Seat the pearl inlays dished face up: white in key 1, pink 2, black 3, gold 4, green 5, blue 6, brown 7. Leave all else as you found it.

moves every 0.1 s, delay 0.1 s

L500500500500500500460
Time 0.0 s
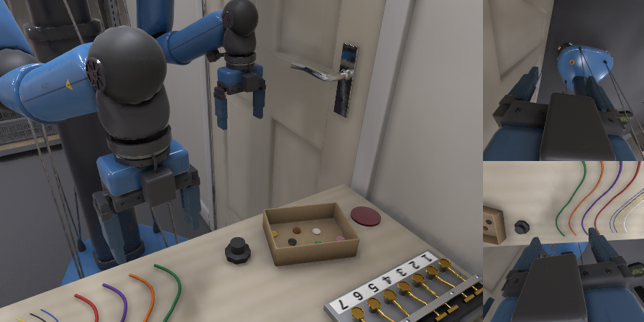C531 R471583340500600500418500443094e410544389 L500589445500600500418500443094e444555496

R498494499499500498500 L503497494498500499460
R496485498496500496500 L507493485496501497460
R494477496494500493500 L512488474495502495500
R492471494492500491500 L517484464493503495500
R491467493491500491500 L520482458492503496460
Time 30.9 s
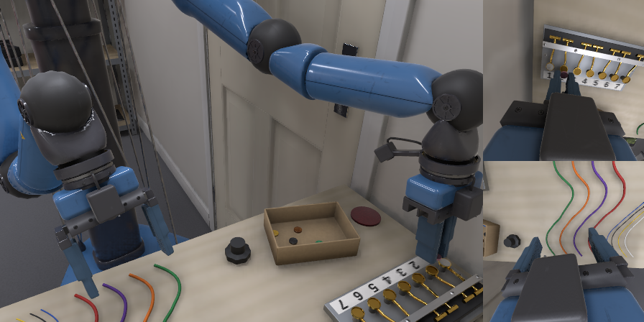C531 R463592334531591472419509441094e400590393 L570598345506599487412500453014e515538414

L500512499
L500508500
L500505500
L500504500
L500501501
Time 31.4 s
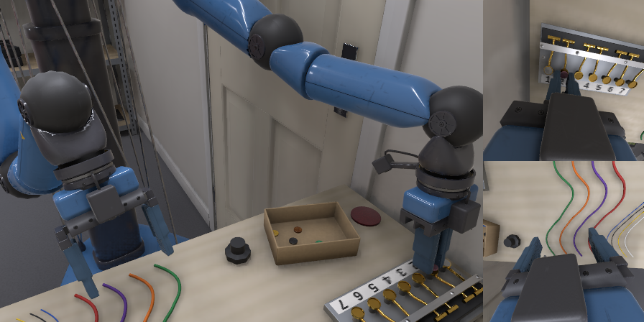C531 R463592334531591472419509441094e400590393 L570603345506599488412500453014e515535414

L499501502
L499501502
hold
hold
L496495507502500501500
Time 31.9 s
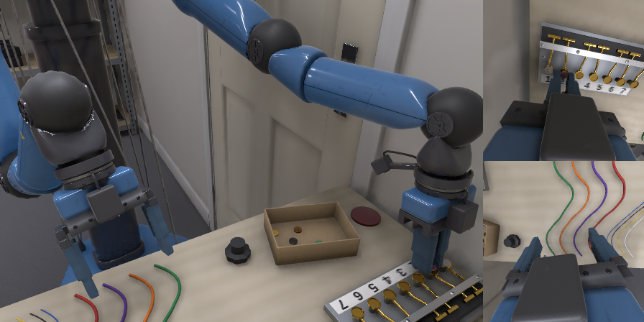C531 R463592334531591472419509441094e400590393 L569603345507599487412500453014e515538414

L491490515505500503500
L485495524509500505500
L481504530511500506500
L485516522508500504500
L493523509
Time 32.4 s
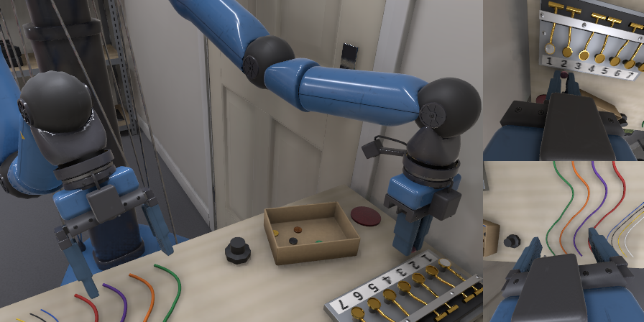C531 R463592335531591472419509441094e400590393 L564602355500600499412500453014e513547417

L498520502501500501500
L500512501
hold
hold
hold
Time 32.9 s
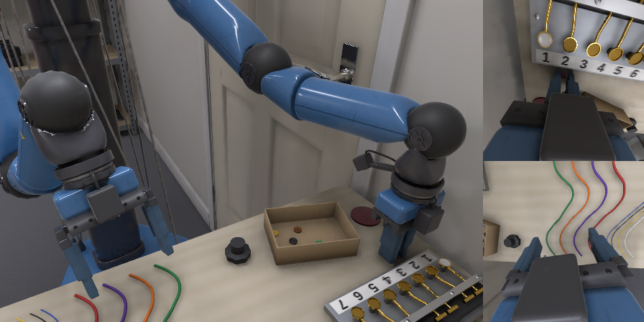C531 R463592334531591472419509441094e400590393 L562610357499600502412500453014e512549418

L500501500
L500501500500500500507
L500500500
L500499500
hold
hold
